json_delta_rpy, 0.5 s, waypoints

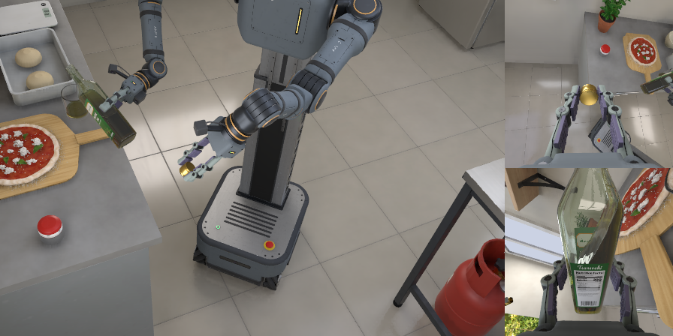R 423 -420 128, 96 -25 -7, -16 -35 -92, 61. L 700 -27 361, 30 -55 -78, -72 -66 19, 31. Camera 1473 291 1337, -64 -15 -75, -33 94 10

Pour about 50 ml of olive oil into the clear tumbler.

{"right": {"position": {"x": 47.3, "y": 17.0, "z": 20.0}, "rotation": {"roll": -16.6, "pitch": 5.5, "yaw": -1.0}, "grip": 0.48}, "left": {"position": {"x": -0.5, "y": 1.0, "z": 1.0}, "rotation": {"roll": 0.0, "pitch": -0.2, "yaw": -0.1}, "grip": 0.00}}
